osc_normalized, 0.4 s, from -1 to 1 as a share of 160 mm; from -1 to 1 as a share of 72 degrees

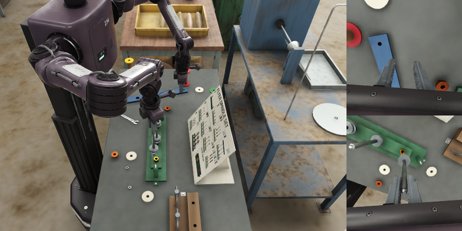R 347 -96 277, 0 0 -100, 73 -68 0, 11. L 342 405 71, 0 0 -100, 29 -96 0, 34. Base. Camera 621 -809 1124, -18 67 -72, 96 27 2

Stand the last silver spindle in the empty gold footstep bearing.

[-0.030, 0.021, -0.012, 0.004, 0.003, -0.001, 1.00, 0.000, 0.000, 0.000, 0.000, 0.000, 0.000, 0.39, 0.000, 0.000, 0.000]
